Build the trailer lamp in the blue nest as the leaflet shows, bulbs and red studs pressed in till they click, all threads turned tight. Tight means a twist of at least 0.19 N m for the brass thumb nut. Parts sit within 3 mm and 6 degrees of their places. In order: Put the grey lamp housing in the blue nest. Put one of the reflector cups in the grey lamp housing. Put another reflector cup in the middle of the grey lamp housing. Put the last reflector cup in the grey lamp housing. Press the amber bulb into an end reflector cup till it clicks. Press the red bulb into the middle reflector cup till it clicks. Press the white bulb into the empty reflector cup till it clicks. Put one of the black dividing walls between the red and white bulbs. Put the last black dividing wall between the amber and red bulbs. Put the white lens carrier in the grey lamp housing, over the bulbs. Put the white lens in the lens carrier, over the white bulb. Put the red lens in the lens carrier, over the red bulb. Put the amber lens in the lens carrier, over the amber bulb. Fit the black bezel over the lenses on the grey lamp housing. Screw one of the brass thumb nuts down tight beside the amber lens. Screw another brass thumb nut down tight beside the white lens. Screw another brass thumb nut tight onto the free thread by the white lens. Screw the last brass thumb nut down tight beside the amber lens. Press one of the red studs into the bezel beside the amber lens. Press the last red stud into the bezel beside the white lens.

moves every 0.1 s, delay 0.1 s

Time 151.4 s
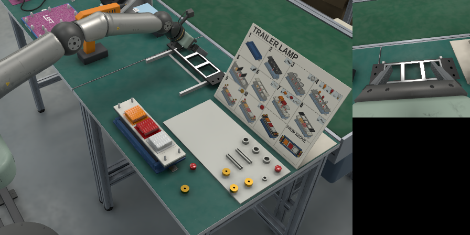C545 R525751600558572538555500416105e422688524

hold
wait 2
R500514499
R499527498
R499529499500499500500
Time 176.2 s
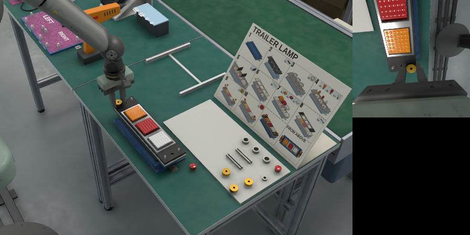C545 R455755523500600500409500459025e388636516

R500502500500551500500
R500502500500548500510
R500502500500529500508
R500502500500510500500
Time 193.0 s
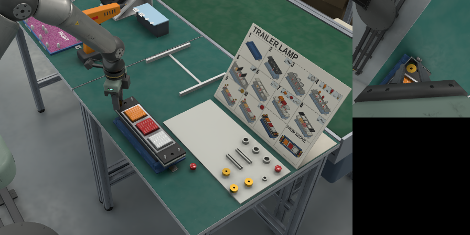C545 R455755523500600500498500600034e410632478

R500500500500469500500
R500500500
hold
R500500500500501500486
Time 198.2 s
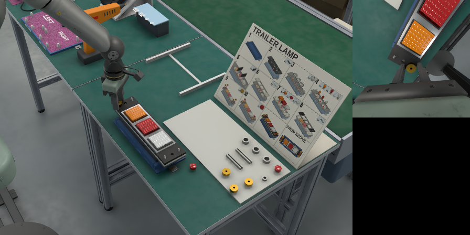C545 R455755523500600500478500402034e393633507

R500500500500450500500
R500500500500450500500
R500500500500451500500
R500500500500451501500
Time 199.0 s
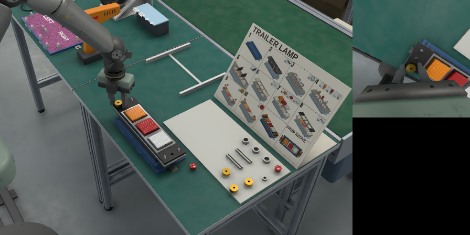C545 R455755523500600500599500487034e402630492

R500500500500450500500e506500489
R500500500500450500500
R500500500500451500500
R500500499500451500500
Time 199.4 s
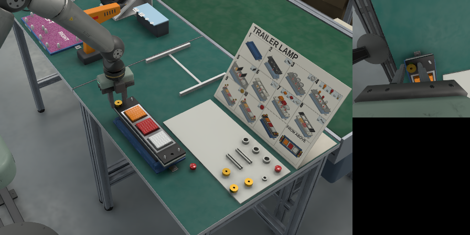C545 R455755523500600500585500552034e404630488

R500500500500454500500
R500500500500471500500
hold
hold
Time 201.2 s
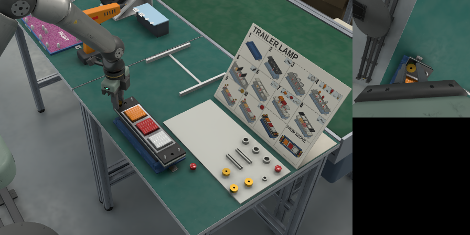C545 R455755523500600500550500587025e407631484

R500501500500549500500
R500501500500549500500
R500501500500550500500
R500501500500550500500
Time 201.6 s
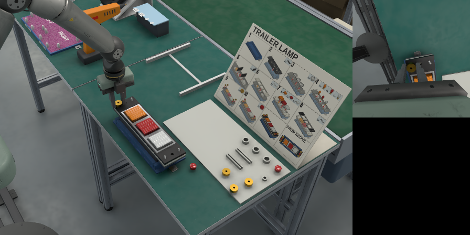C545 R455755523500600500596500528025e403630489

R500501500500550500500
R500501500500550500500e490501518
R500501500500549500500
R500501500500549500500
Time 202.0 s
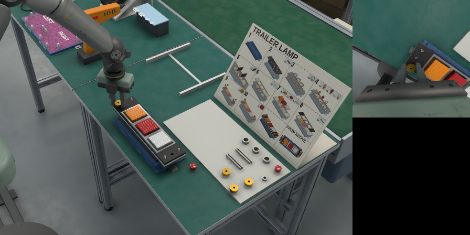C545 R455755523500600500588500453025e399630496

R500501500500550500500
R500501500500550501500
R500501500500549501500
R500501500500549500500
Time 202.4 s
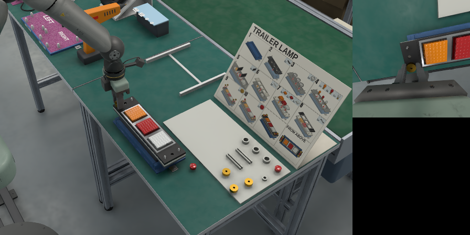C545 R455755523500600500531500405025e396631503

R500501500500550500500
R500501500500550500500
R500501500500549500500
R500501500500549500500
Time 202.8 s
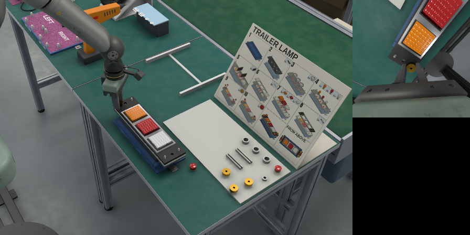C545 R455755523500600500465500407025e393632507

R500501500500550500500e489508519
R500501500500550500500
R500501500500549500500
R500501500500546500500
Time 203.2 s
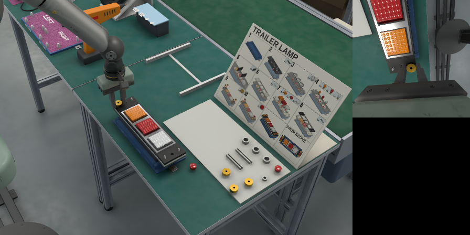C545 R455755523500600500409500458025e388636515

R500501500499528500500
R500501500499509500500
R500501500500502500500
hold
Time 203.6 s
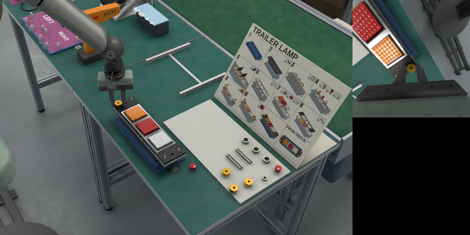C545 R455755523500600500400500491025e386638519

R500501500500504500500
R500501500500521500500
R500501500500537500500
R500501500500527500500
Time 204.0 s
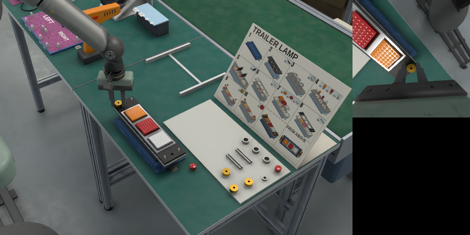C545 R455755523500600500401500513025e385639521

R500500500500509500500
hold
hold
R500500500500516500500
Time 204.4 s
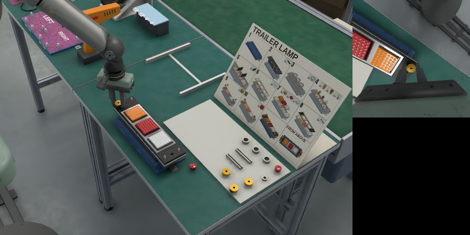C545 R455755523500600500404500529024e384640523

R500501500500529500500
R500500500500521500500
hold
hold
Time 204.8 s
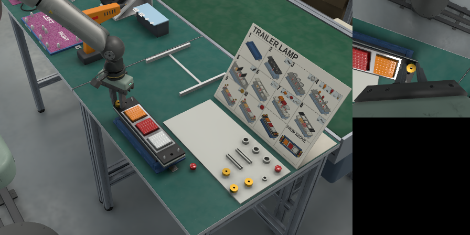C545 R455755523500600500416500554024e383642525

R500501500500516500500
R500501500500529500500
R500500500500521500500
R500500500500508500500
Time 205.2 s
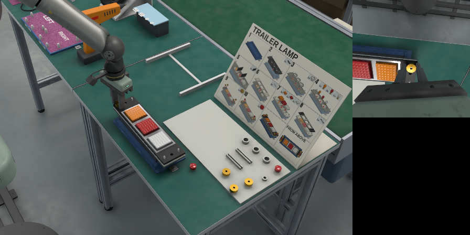C545 R455755523500600500433500574025e382644528

hold
hold
R500500500500501500510
R500500500500501500508
hold
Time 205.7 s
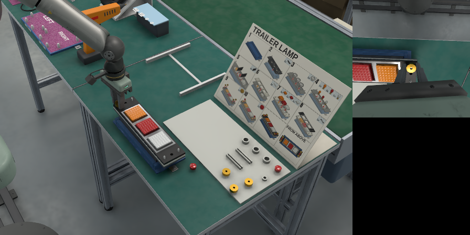C545 R455755523500600500434500575030e382644528

hold
hold
hold
R500490500e494498500
R500480500500498500500
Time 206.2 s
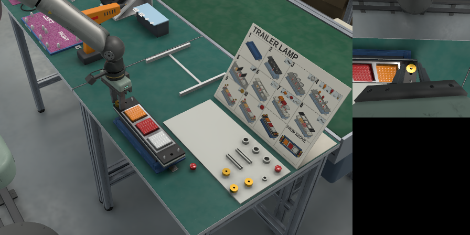C545 R455755523500600500434500575033e382644528

R502481501500490500500
R506487503500480500500
R508491505500471500500
R509494505500464500507
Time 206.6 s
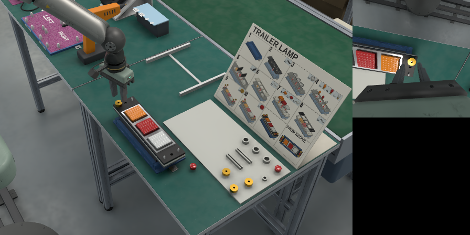C545 R457747524500600500419500559033e380640525

R511496505500461500500
R512496506500460500500
R511497506500459500500
R510498506500459500500
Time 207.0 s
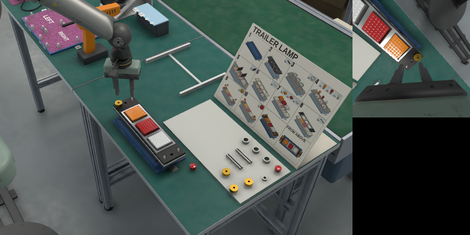C545 R462745527500600500400500494040e386638519

R511498506500460500500
R511499506500460500500
R510499506500459500500e512501494
R510499506500459500500
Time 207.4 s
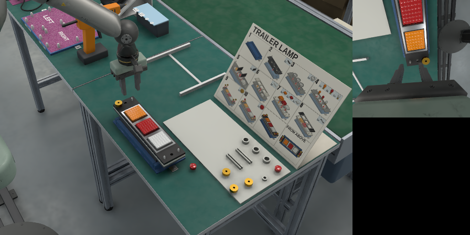C545 R466745529500600500418500443040e391637515

R511500506500460500500
R511500506500460500500
R511500506500459500500
R511500506501459500500
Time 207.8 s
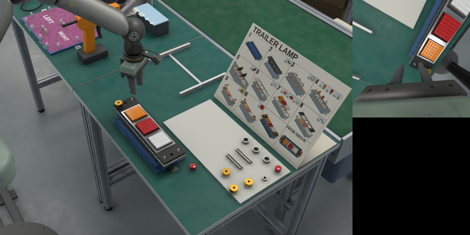C545 R471744532500600499468499405040e396638512

R511501506501460500500
R510501506500460500500
R510502506500459500500
R511502506500459500500
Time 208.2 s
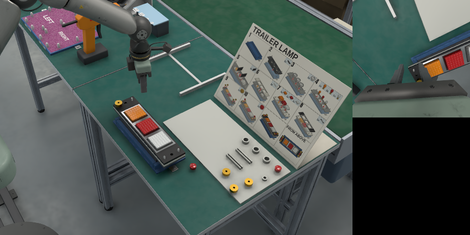C545 R477745535500600500538500407040e404640507

R511502506500459500500
R510502506500459500500e511507496
R510503506500460500500
R510504506500461500500
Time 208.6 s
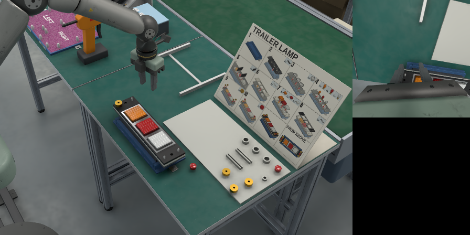C545 R481746537500600500581500441040e408642505

R510504505500464500500
R509505504500468500500
R507505504500474500500
R505506503500480500500
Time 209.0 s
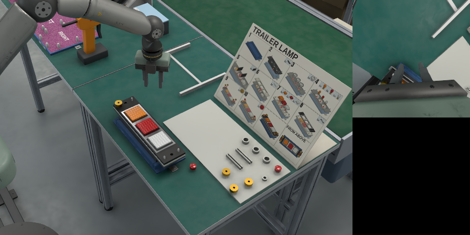C545 R485748539500600499600500490040e414646503

R503506502501487499500
R502505501501492499500
R501503500
hold
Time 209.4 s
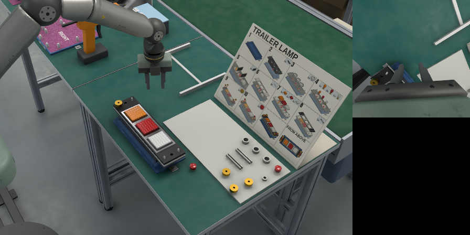C545 R486750540500600500600500509040e417648502

R500500500
hold
B500499500
B500494500
B500486500
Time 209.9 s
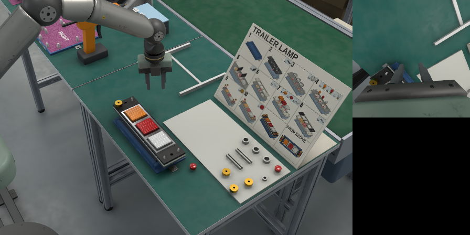C545 R487750539500600500600500509040e417648501

B500476500
B500467501
B500459501
B499451501
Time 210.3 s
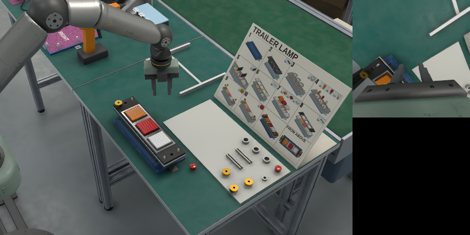C545 R495750528500600500600500509040e425648490

B499445501
B500440501
B500436500
B499434500
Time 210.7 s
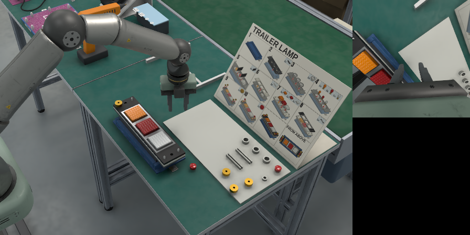C545 R510750507500600500600500509040e440648468

B499434501
B499435501
B499438501
B500441501
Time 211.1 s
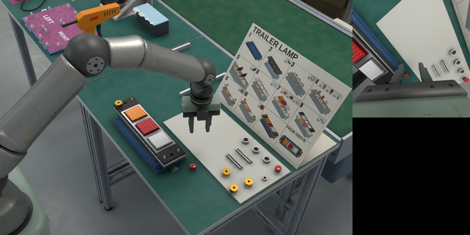C545 R524750485500600500600500509040e452648449

B499446501
B499452501
B500460501
B499468500
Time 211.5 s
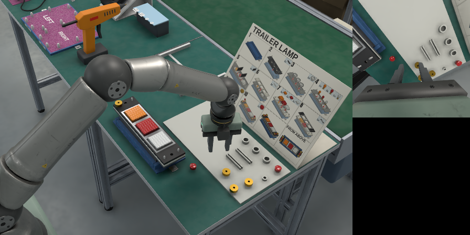C545 R538750465500600500600500510040e469648426

B499477500
B500487500
hold
hold
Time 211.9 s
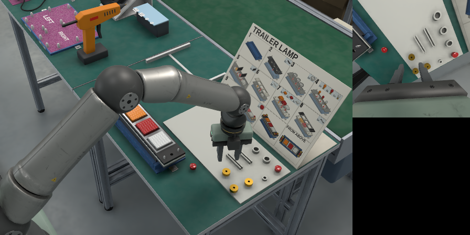C545 R542750459500600500600500509040e472648420

hold
hold
hold
R501511501
R503521501500501500500
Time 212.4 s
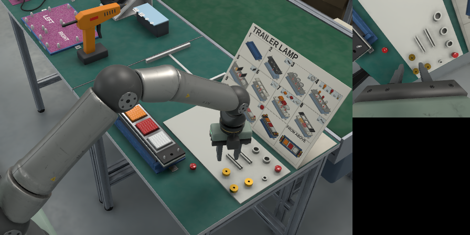C545 R542750460500600500600500509040e472648421

R503520501
R501512501
R500506500
R500502500
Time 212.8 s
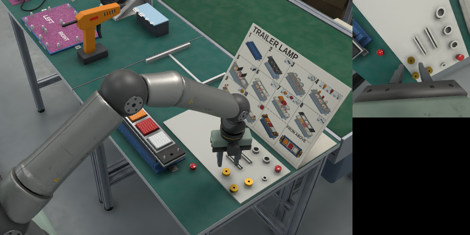C545 R543758460500600500600500509040e475652422

hold
hold
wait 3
R499500501
hold
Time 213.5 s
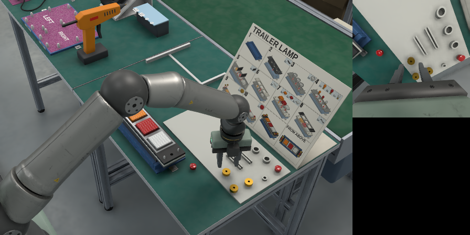C545 R542758460500600500600500509040e475652422

hold
hold
R500510500
R500519500
R500520501
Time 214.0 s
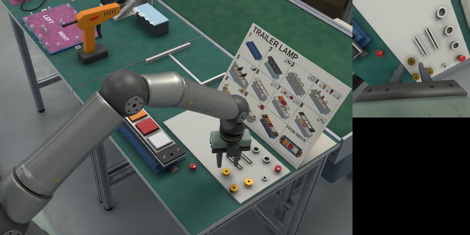C545 R542761460500600500600500509040e476654423

R500517501
R500514500
R500511500
R500506500
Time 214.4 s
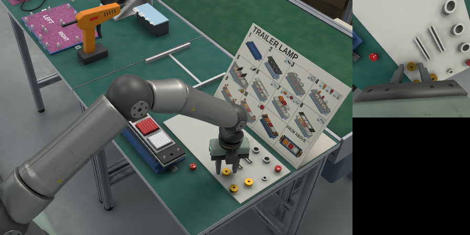C545 R542769460500600500600500509040e478658424

hold
hold
R500500500500500500480
hold
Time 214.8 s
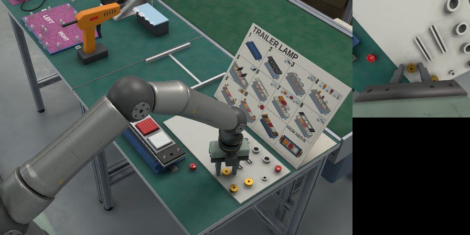C545 R542770460500600500600500509040e478658424

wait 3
R500500500500500500495
hold
hold
R500493500
R499485500500499500500
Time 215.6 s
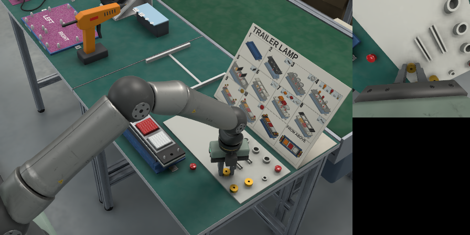C545 R542769460500600500600500509024e478658424

R495475501500493500500
R490468503500485500500
R482468505499476500500
R476472507499468500500
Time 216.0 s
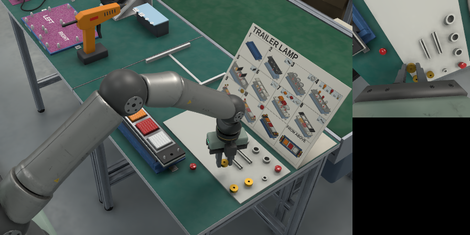C545 R539757461501600500597499525024e475651422

R472476509500463500500
R471479509500461501500
R470483510500461501500
R470487510500461500500
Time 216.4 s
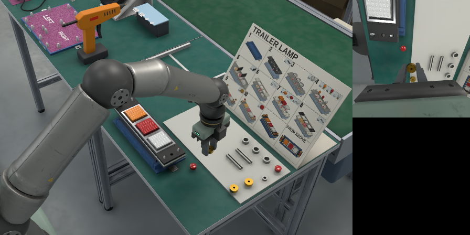C545 R526747466500600500567500574024e468641417

R471489509500461500500
R472491509500462501500e490489495
R475495508500467501500
R478497507500471500500
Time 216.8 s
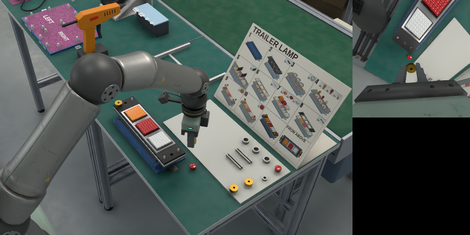C545 R512743470500600500509500600024e462635413

R483500505500477500500
R487502504500482500500
R492505502500488500500
R496506501500494500500
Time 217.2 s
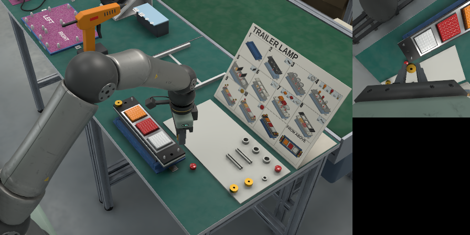C545 R506744472500600500480500598024e462634412

R498504501
hold
R500500500500500500500
hold
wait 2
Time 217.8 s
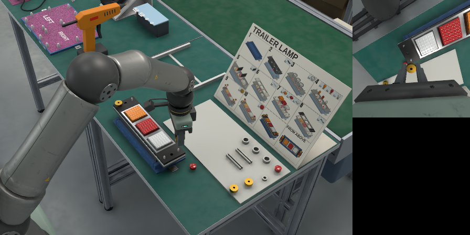C545 R506745472500600500478500598024e462634413

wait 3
R499511500
R498521499
R498520499
R499514500
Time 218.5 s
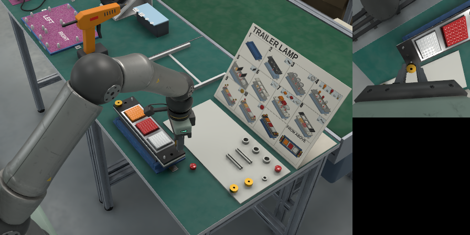C545 R505751472500600500478500598024e464636414

R499510500
R500509500
hold
hold
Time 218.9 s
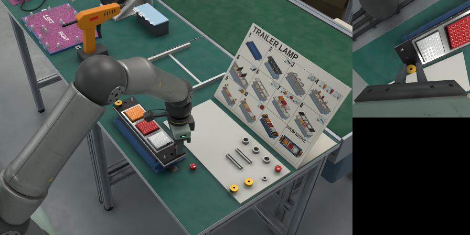C545 R505755472500600500478500598024e465638415

hold
hold
hold
R500501500500521500500
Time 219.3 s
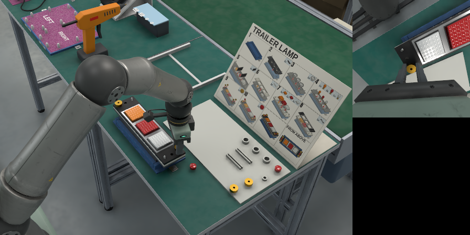C545 R505755472500600500478500598024e465638415

R500501500500543500500
R500501499500550500500
R500501499500551500500
R500501499500551500500
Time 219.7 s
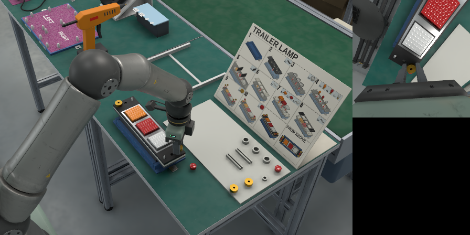C545 R505755472500600500538500592024e462637419

R500501499500551501500
R500501499500550501500
R500501499499550500500e486501515
R500501499499551500500
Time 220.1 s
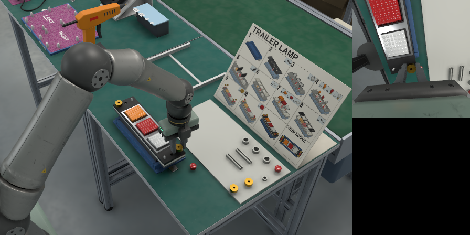C545 R505755473500600500596500529024e455637426

R499501499500551500500
R499501499500551500500
R499501499499550501500
R499501499499550501500
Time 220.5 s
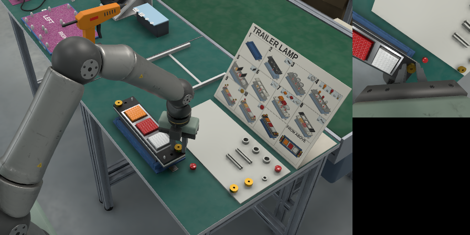C545 R506755472500600500588500453024e450637431

R498501499500551501500e486504515
R498501499500550501500
R498501499500550501500
R498501499500550501500
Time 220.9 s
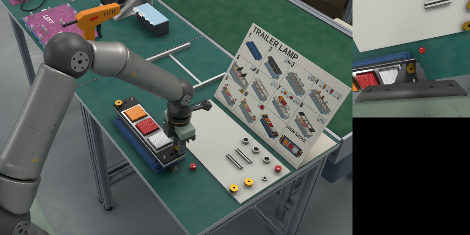C545 R506755472500600501530501404024e445639437

R498501500499550501500
R498501500499551501500
R498501500500551500500
R498502500500550500500
